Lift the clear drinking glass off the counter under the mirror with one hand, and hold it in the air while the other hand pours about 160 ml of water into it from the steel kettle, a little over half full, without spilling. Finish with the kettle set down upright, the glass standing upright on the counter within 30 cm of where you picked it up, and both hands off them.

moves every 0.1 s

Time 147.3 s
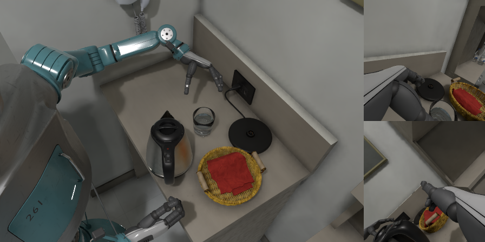C553 R485690331513505599599499487000t564596580i523580605m505584611e426680223 L517692428511563423401500486096t515512623i522395624m504393625e420673440

hold
hold
hold
hold
hold
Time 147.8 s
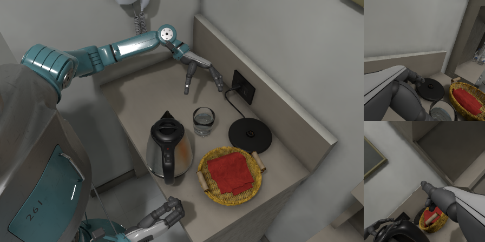C553 R485690331513505599599499487000t564596580i523580605m505584611e426680223 L517692428511563423401500486096t515512623i522395624m504393625e420673440

hold
hold
hold
hold
hold
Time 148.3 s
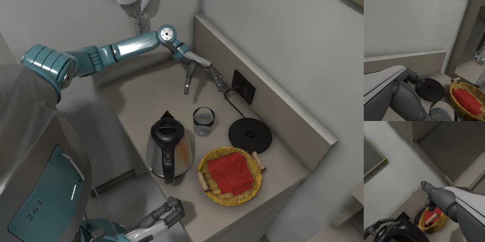C553 R485690331513505599599499487000t564596580i523580605m505584611e426680223 L517692428511563423401500486096t515512623i522395624m504393625e420673440

hold
hold
hold
hold
hold
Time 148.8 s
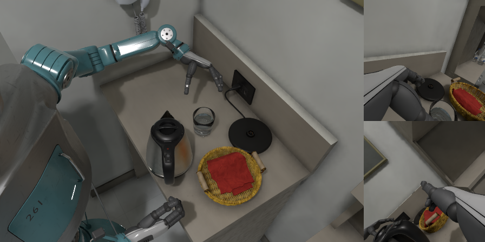C553 R485690331513505599599499487000t564596580i523580605m505584611e426680223 L517692428511563423401500486096t515512623i522395624m504393625e420673440

hold
hold
hold
hold
hold
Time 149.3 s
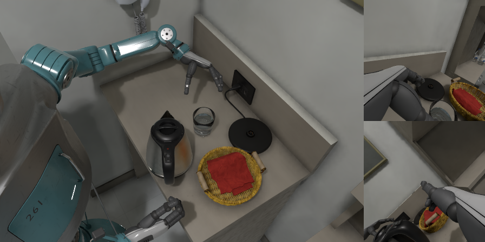C553 R485690331513505599599499487000t564596580i523580605m505584611e426680223 L517692428511563423401500486096t515512623i522395624m504393625e420673440

hold
hold
hold
hold
hold
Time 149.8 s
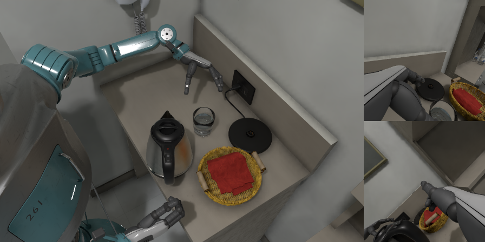C553 R485690331513505599599499487000t564596580i523580605m505584611e426680223 L517692428511563423401500486096t515512623i522395624m504393625e420673440

done
